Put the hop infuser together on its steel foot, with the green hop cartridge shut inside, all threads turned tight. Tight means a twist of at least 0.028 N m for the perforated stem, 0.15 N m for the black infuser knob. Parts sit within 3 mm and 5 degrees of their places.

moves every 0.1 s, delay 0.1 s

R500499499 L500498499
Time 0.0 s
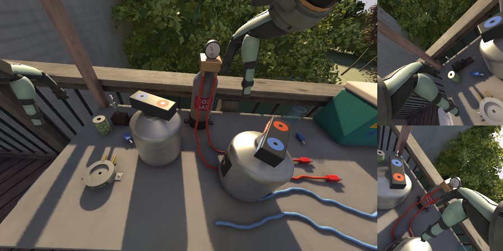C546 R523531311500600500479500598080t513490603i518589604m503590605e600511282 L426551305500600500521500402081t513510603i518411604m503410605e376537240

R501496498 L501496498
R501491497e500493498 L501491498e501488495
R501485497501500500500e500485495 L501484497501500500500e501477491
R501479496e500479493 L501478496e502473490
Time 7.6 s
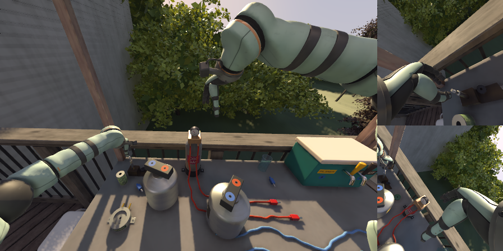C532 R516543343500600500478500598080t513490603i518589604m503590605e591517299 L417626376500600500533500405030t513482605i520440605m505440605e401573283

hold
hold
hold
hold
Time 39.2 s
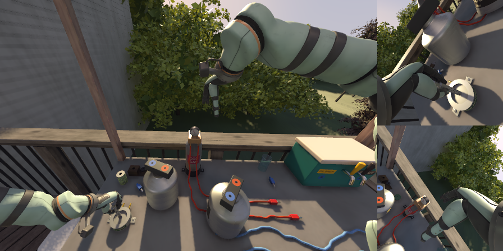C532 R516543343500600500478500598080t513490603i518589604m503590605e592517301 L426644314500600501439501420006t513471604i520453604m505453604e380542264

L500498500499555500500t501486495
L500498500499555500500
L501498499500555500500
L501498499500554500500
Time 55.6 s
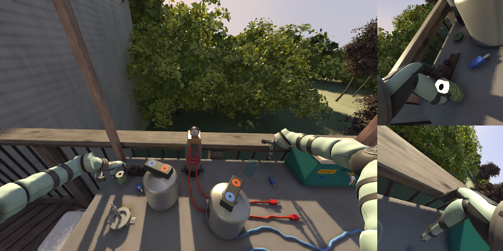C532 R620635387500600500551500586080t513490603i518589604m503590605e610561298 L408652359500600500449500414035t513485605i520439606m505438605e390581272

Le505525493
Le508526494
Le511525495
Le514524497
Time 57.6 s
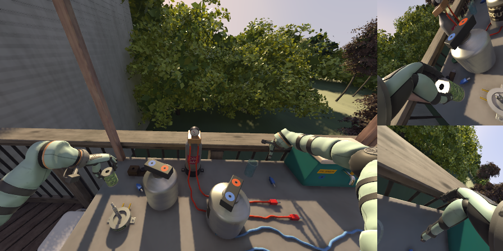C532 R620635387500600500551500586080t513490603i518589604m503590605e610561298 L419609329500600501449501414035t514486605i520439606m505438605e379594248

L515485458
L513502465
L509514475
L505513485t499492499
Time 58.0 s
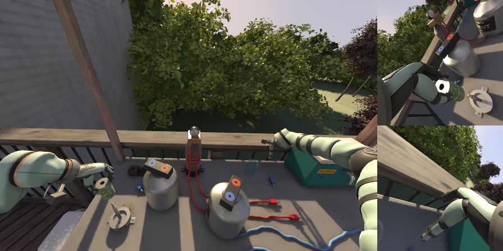C532 R620635387500600500551500586080t513490603i518589604m503590605e610561299 L425609315500600501449501414035t514486605i520439606m505438605e376596239

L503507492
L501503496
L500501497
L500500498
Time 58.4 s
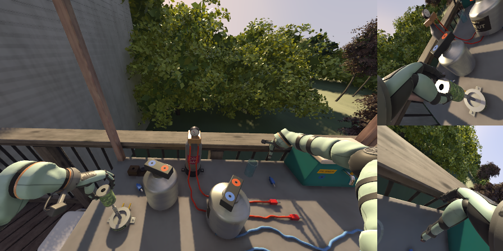C532 R620635387500600500551500586080t513490603i518589604m503590605e610561299 L426612313500600500449500414035t513486605i520439606m505438605e376597237

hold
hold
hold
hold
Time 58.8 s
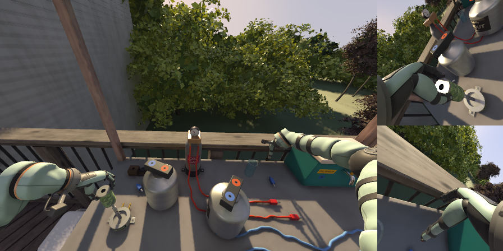C532 R620635387500600500551500586080t513490603i518589604m503590605e610561299 L426612313500600500449500414035t513486605i520439606m505438605e376597237

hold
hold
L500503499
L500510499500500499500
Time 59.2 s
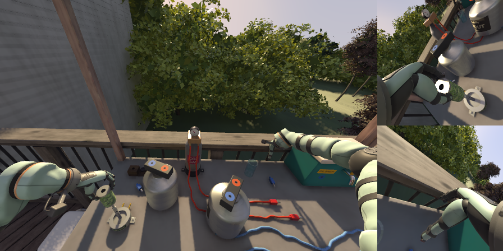C532 R620635387500600500551500586080t513490603i518589604m503590605e610561299 L426613313500600500449500414035t513486605i520439606m505438605e376598237

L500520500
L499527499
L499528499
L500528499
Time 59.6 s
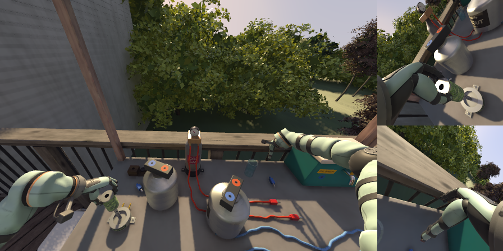C532 R620635387500600500551500586080t513490603i518589604m503590605e610561299 L426624313501600500449500414035t513486605i520439606m505438605e379603233

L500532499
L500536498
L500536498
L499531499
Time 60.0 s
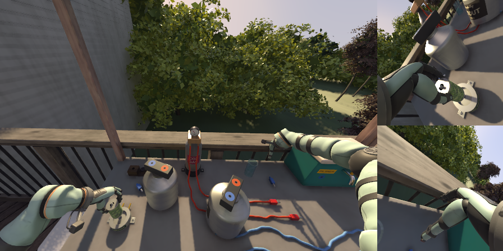C532 R620635387500600500551500586080t513490603i518589604m503590605e610561299 L426639313501600500449500414035t513486605i520439606m505438605e383611228

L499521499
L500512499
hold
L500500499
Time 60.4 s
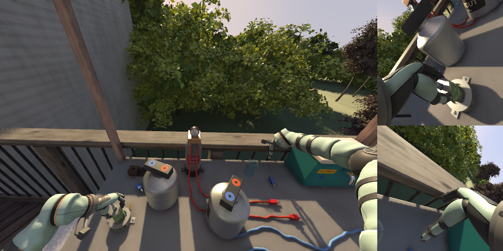C532 R620635387500600500551500586080t513490603i518589604m503590605e609561299 L426646313501600500449501414035t513485605i520439606m505438605e386613227

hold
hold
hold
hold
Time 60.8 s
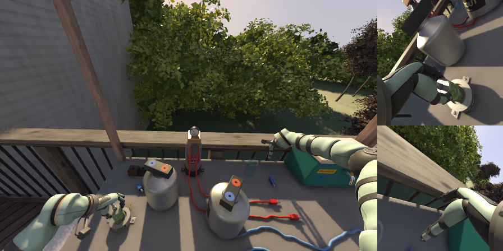C532 R620635387500600500551500586080t513490603i518589604m503590605e609561299 L426646313501600500449501414035t513485605i520439606m505438605e386614227

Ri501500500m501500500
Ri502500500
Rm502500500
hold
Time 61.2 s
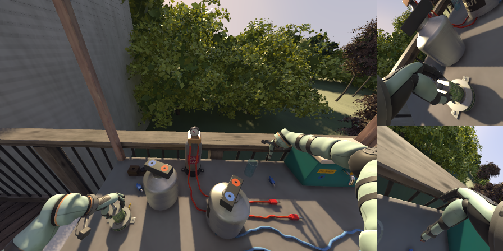C532 R620635387500600500551500586080t513490603i519589604m505590605e609561299 L426646313501600500449501414035t513485605i520439606m505438605e386614227

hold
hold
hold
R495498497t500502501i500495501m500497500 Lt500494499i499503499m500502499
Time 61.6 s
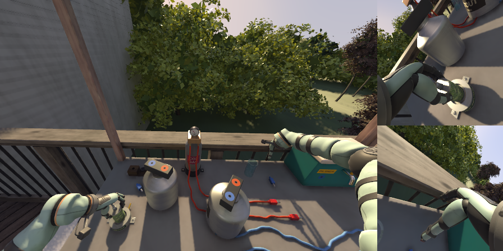C532 R620635387500600500551500586080t513490603i520589604m506590605e609561299 L426646313501600500449501414035t513485605i520439606m505438605e386614227

R489498495500498500500t500504501m500495500 Lt500498500i500501500m500501500
R481499492500496500500t500502501i500497501m500499500 L499498499t500501500i500499500m500499500
R473499488500495500500t500512503i500494502m500495501 L499497499t500501500i500499500m500499500
R464499484500494500500t500501500i501500500m500498500 L500494499t500502500i500498500m500498500
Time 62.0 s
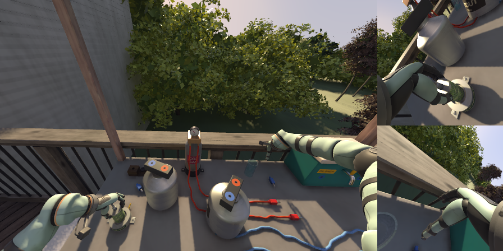C532 R612635384500600500547500588077t513495605i520584606m505586606e611558297 L426646313501600500449500414037t513487605i520438605m505437605e385613227

R459499483500493501500t500507501i500496500m500496500 L500488498500502500500t500502500i500497500m500497500
R462500484500493501500t500517502i499492501m500491500 L499478499500504500500t500505500i500493500m500494500
R469499487500494500500t500497499i500503499m500501500 L499469499500505500500t500507500i500490500m500492500
R479499491500496500500 L499460500500507500500t500505500i500493500
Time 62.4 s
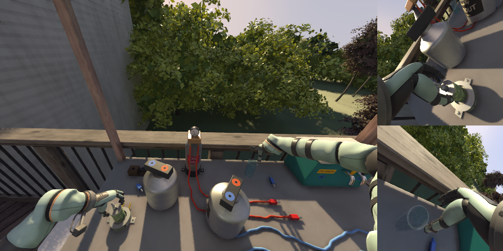C532 R596635378500600501538499593061t513505607i519578607m505579606e613556295 L426637313501600500444500417048t513492605i520431606m505431605e383609230

R488499494 L494456502500509500500
R494499496499499501500 L481462510500511500500
R497499498 L467474518500511500500
R498499499500499500500 L459484522500509500500
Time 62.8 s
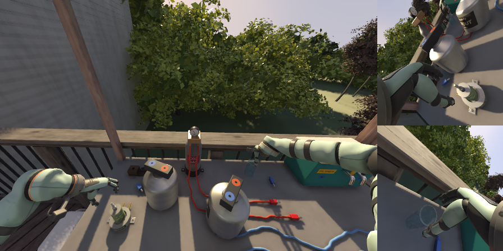C532 R593636377500600500536500593077t513495604i520584605m505584606e613556295 L418622318500600500432500426054t513494605i520428606m505428605e377599236

L457491523500507500500
L456495524500507500500
L458497523500507500500
L464497520501507501500
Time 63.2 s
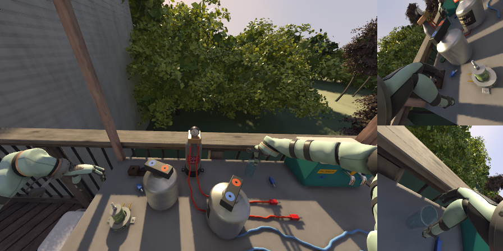C532 R593636376500600500535500594077t513495604i520584605m505584606e613556295 L399620328502600499424501435054t513494605i520428606m505428605e375591244

L471497515501506501500
L479498510
L487498506500502501500
hold
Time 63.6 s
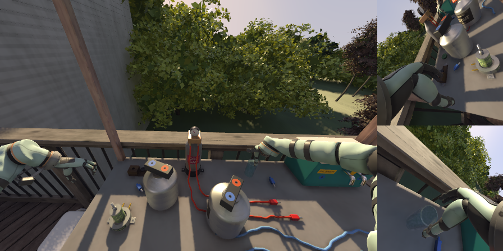C532 R593636376500600500535500594077t513495604i520584605m505584606e613556295 L390619333501600500421501439054t513494605i520428606m505428605e376587249

hold
hold
hold
hold
